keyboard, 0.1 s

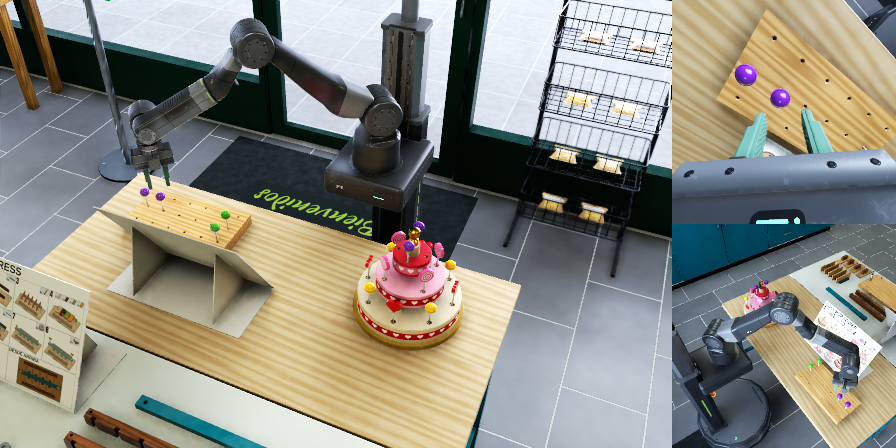R -528 1199 1580, 0 100 0, 95 0 31, 40. Base. Camera 1346, -1 65 76, 100 1 0

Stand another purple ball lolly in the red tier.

> a2 f3 w1
